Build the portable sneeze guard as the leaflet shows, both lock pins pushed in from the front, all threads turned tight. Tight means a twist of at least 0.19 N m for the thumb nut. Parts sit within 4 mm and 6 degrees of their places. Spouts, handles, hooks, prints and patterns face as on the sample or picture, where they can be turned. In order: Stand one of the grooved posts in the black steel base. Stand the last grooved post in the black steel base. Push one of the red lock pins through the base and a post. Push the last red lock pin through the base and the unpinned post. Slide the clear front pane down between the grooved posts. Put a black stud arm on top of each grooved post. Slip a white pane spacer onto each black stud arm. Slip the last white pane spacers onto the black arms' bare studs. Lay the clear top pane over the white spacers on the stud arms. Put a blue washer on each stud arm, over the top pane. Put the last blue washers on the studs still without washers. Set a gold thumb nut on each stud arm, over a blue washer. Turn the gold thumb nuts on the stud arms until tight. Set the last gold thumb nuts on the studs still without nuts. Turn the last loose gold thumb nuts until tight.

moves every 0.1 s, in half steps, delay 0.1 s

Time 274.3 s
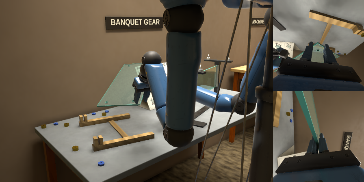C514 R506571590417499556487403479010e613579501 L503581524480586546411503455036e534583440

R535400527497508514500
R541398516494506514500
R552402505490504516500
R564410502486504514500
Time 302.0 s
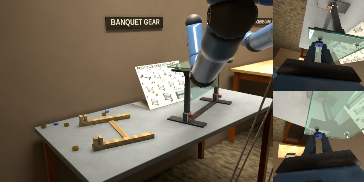C514 R654545667506587550401500512023e648519562 L584545571530586540420500559023e563544485

R502510499 L499510498
R501510497 L500510500
R499510498 L500512500
R500508500500498500517 L500510500498500501517
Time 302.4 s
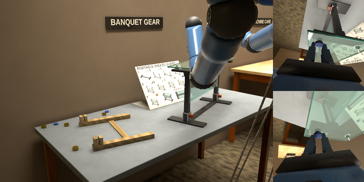C514 R654548667506587550401500512023e648521561 L584548571530586540420500559023e563546484

R500506500
L502502499500500500500
hold
L500500500
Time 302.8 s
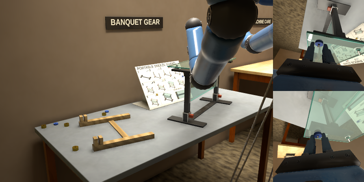C514 R654549667506586550401500511026e648521561 L584549571530587540420500559036e563546483

hold
hold
hold
hold
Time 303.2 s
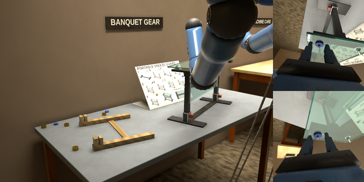C514 R654549667505587550401500511040e648521561 L584549571530587540420500559040e563546483

hold
R499486496 L498488497
R496472491 L494476494
R480460487498498501500 L483466492502498499500
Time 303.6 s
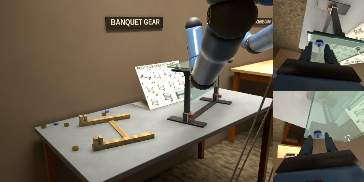C514 R654547666505587550401500511040e648521561 L584548570530587540420500559040e563546483

R459458484498494501500 L470468486502494499500
R427468483497486499500 L448486486500488500500
R403488482496480498500 L429508486498482501500
R395496482494478499500 L419520489499480498500
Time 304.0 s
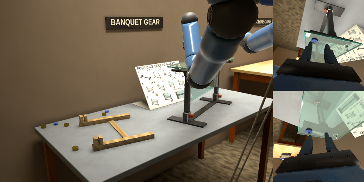C514 R645541663502587549400500505040e644521561 L577543568528586542417500555040e560545484

R396498479496478501500 L417524487499478498500
R397498477497478499500 L419526486500478500500
R398502471497478499500 L421526485500480500500
R398504468497478499500 L418526484498478501500
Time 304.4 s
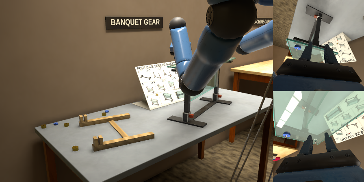C514 R621540659495589546401501488040e634522560 L559548565521587545409501541040e552551480

R400508467497478499500 L417526482498478501500
R399510466498478501500 L417526482500480500500
R401510462498478501500 L419526481500480500500
R403512461498480501500 L419524481498478501500
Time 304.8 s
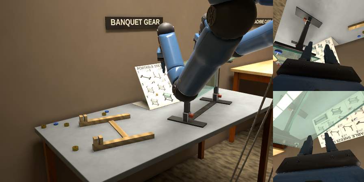C514 R596542651487589543405501470040e624525557 L538555561513587548403501524040e545555474

R403514458500480500500 L418524480498478501500
R406514454500478500500 L418524480500478500500
R407514453499478498500 L419522479500478500500
R408514450499480498500 L419522479500480500500
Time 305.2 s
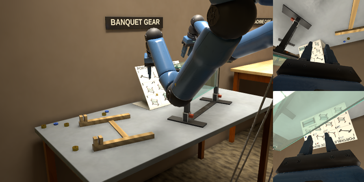C514 R575545641481590540411501455040e614528553 L520560557505587549400501507040e539558470

R408512447498480501500 L419522479500480500500
R411512444498478501500 L419522479501478502500
R412512442499478498500 L419524479499478503500
R415514439499480498500 L418524477498478501500
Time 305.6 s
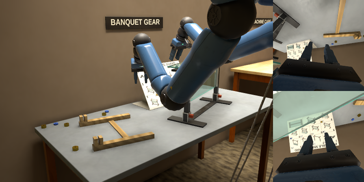C514 R554548629475590535419501441040e606531547 L502565552497587549400501491040e533560465

R418514436497482499500 L418522477500478500500
R420518433497480499500 L418524477500478500500
R424520430499480498500 L420524476501480502500
R427524428499480498500 L420522476501480502500
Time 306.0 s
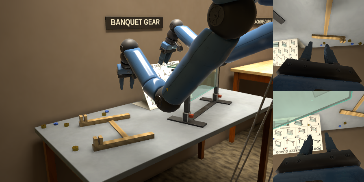C514 R536552615471591530429501429040e597533541 L484571547489587548403501475040e528560462

R431528428499482498500 L422522475500478500500
R436536427498482501500 L420522476501478502500
R440544427498480501500 L419522474501478502500
R445554431501478502500 L420522473500478500500
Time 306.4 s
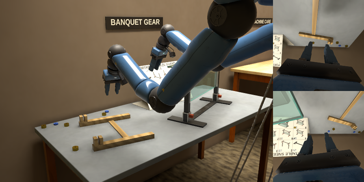C514 R521559599468591525440501420040e591537533 L466576542481587546409501460040e522560459

R453566435502478506500 L420522473500478500500
R461576444502478511500 L420522473499480503500
R472578454505480511500 L426520474499480503500
R484562468505484511500 L444514479501484502500
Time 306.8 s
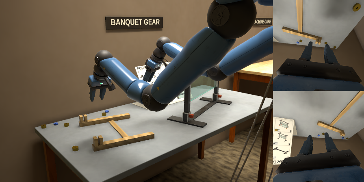C514 R511575586460589521454500411040e591547524 L448581536473587542416500446040e516557457

R492542481503490508500 L462508486501490502500
R497520492501494504500 L483504492
R501506497501498502500 L496500498
hold
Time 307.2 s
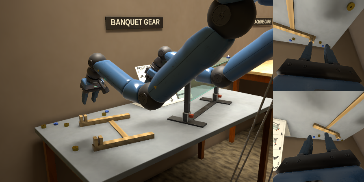C514 R509583582454587520461500408040e594553520 L441583533470587540420500440040e513556456

R500498500
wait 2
R500502500 L500504500
R500514500e500514500 L500514500e500514500
R502528499e500532500 L502528499e500532500
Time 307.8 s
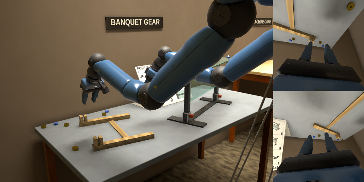C514 R509583582454587520460500408040e594553519 L441584533470587540420500440040e513556456

R500542500e500542500 L502542499e502542499
R498550501e502542499 L500550500e502544499
R500548500e502542499 L500548500e502542499
R502542499e502542499 L500540500e500540500
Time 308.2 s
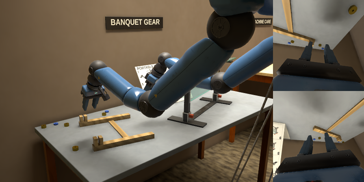C514 R509590582454587520460500408040e595561519 L441591533470587540420500440040e513564456

R502540499e500540500 L500538500e500540500
R502538499e500540500 L500538500e500540500
R500538500e500540500 L500538500e500540500
R500540500e500540500 L500540500e500542500
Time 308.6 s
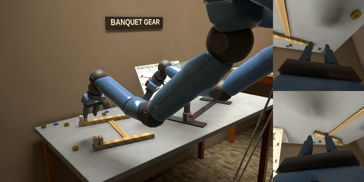C514 R510601582454587520460500408040e595571519 L441602533470587540420500440040e513573456

R500538500e500540500 L500538500e500542500
R500530500e498540501 L502530499e498540501
R500516500e498528501 L500516500e498528501
L500504500
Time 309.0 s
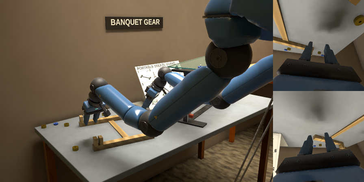C514 R510609582454587520460500408040e594580519 L441610533470587540420500440040e513582456

hold
hold
hold
hold
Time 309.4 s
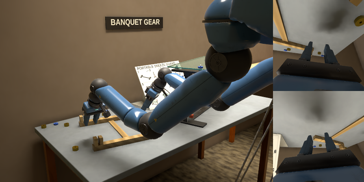C514 R510610582454587520460500408040e594581520 L441610533470587540420500440040e513583456

hold
B503501500
B506501500
B510502500
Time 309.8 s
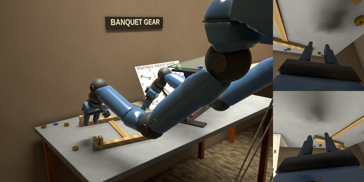C514 R509610582454586520460500408040e594581520 L440610534470586540420500440040e512583456

B513502501
B516503501
B518503501
B521504501
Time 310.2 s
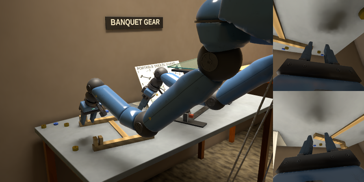C514 R505610586454587520460500408040e590581523 L436611537470587540420500440040e508583460

B523504501
B525505501
B527505501
B529505501
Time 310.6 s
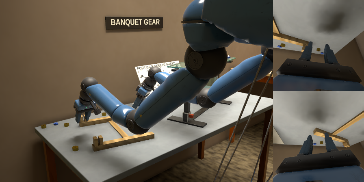C514 R497610592454587520461500408040e582581530 L428611543470587540420500440040e501583466

B531506501
B532506501
B532506501
B532506502
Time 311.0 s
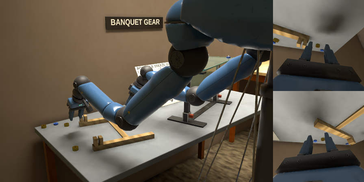C514 R486610601454587520461500408040e571581539 L418611552470587540420500440040e490583475

B533506502
B533506501
B532506501
B531506501
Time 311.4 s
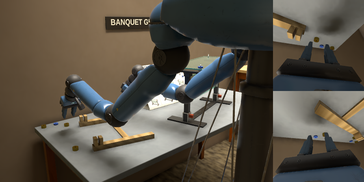C514 R473610612454587519461500408040e560581549 L405611562470587540421500439040e479583485

B530506502
B529505502
B528505501
B526505501
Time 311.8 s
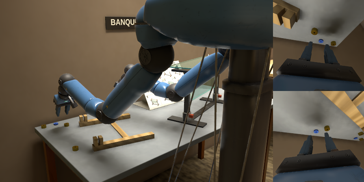C514 R462610620454587519462500408040e549581558 L394611570470587540421500439040e469583493

B523504501
B520503501
B518503501
B516503500
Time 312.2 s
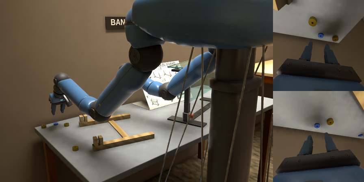C514 R454610627454587519462500407040e541581565 L386611577469587539421500439040e461583500

B513503500
B509502500
B506501501
hold
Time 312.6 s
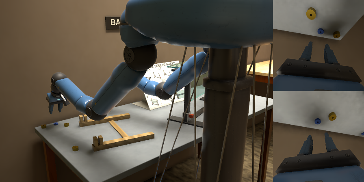C514 R450611630454587519462500407040e536581569 L382611580469587539421500439040e456583504

hold
hold
hold
hold
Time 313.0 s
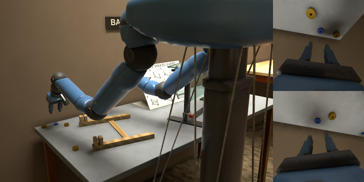C514 R450610630454587519462500407040e536581570 L382611580469587540421500438040e456583504

R500502500500500500504 L500502500500500500504
R501514497 L500514500
R501528497 L501526497
R500536496500498500500 L500532496
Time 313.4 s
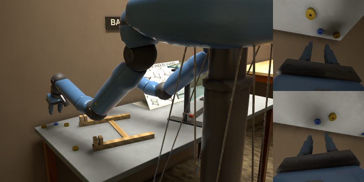C514 R450612630454587519462500407040e536581569 L382613580469587539421500438043e456583504

R500534496 L501530497500498500500
R501520497 L500518500
L500506500
hold
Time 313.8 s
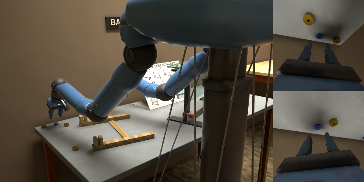C514 R450618629454587518463500407044e537583568 L382618580469587539422500438044e457585503

hold
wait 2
R498510501 L498510501
R496522500 L498522504
R492532503 L495532508
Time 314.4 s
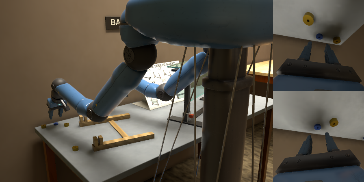C514 R450618630453587519463500407044e537583568 L382619580469587539422500438044e457585503

R490538504 L494536509
R492534503 L495532508
R496526500500500500460 L496526505500502500460
R497514499500500500460 L498514504500502500460
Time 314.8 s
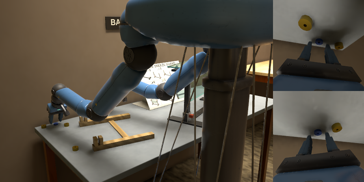C514 R448627630454587518463500407044e536582569 L381627581469587539422500438044e457584504

R497506499500500500460 L498506501500500500460
R500502500500500500464
L502500499500500500460
L502500499500500500472
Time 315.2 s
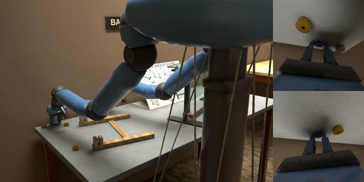C514 R447629630454587518463500407024e536582569 L380629582469587539421500438035e456584504

hold
hold
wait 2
R500486500 L500488500
R500468500 L500476500
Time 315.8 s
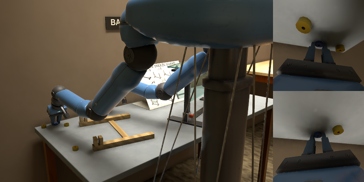C514 R447629630454587518463500407024e536582569 L380629582469587539421500438024e456584504

R502442503501502497500 L503458505
R507422507499502494500 L508448509500502500500
R512410516496504486500 L523446521500508500500
R517404524495508480500 L537452533500514500500
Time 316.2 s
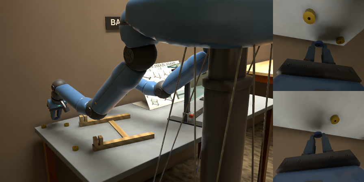C514 R448617631456588518462500407024e535580570 L381621583470587539421500439024e456583505

R519402526495510477500 L547458542500518500500
R521404527495510477500 L552460546500520500500
R527402525495508480500 L556460545500520500500
R532402525494508483500 L559460541500520500500
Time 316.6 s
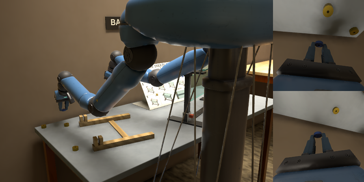C514 R452596637471594517457504410024e527565577 L391611592475587543414500449024e458581509

R534406528496510486500 L559460539500520500500
R538408531496508490500 L562460535499520498500
R544414534496508493500 L562460532501520497500
R549418538498508497500 L564462531501520497500
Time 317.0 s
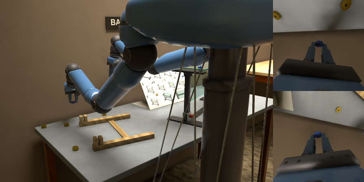C514 R461573644483597515451505413024e524550584 L406601601483587546406500465024e461579514

R552424543498508501500 L566462527499520498500
R557430550498508504500 L567462524499520498500
R561438554497508507500 L568460526499520498500
R564444557497508511500 L567462524499520498500
